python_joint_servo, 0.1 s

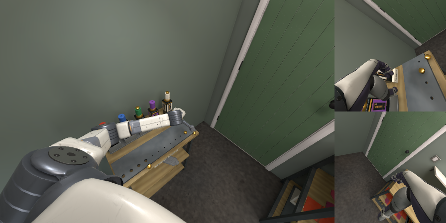R joints -1 142 -33 122 -32 7 163, 427 -456 392, 0 0 -100, 100 0 0, 96, tips 15 -12 123, 21 106 124, 4 106 125, -13 107 122, -28 104 102. L joints 34 40 -50 99 6 -72 44, 609 270 164, 14 31 -94, -99 0 -14, 34, tips 15 -22 124, 24 -72 125, 6 -71 125, -9 -40 66, -21 -40 59. Torso joints 849. Base. Head 32 44. Camera 120 44 765, 61 38 -69, 53 -85 0
right.servo_j([-0.025, 2.475, -0.582, 2.133, -0.566, 0.120, 2.851])
right.gripper.move(0.096)
right.move_thumb(0.015, -0.012, 0.123)
right.move_index(0.021, 0.106, 0.124)
right.move_middle(0.004, 0.106, 0.125)
right.move_ring(-0.013, 0.107, 0.122)
right.move_little(-0.028, 0.104, 0.102)
left.servo_j([0.601, 0.693, -0.878, 1.725, 0.111, -1.259, 0.773])
left.gripper.move(0.034)
left.move_thumb(0.015, -0.022, 0.124)
left.move_index(0.024, -0.072, 0.125)
left.move_middle(0.006, -0.071, 0.125)
left.move_ring(-0.009, -0.040, 0.066)
left.move_little(-0.021, -0.040, 0.059)
torso.move(0.849)
base.move(0.000, 0.000, 0.000)
head.move(0.559, 0.768)

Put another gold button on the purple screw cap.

right.servo_j([-0.026, 2.472, -0.583, 2.133, -0.567, 0.119, 2.850])
left.servo_j([0.643, 0.514, -0.972, 1.544, -0.070, -1.270, 0.831])
left.move_thumb(0.015, -0.022, 0.125)
left.move_middle(0.007, -0.071, 0.126)
left.move_ring(-0.009, -0.040, 0.065)
left.move_little(-0.022, -0.040, 0.059)
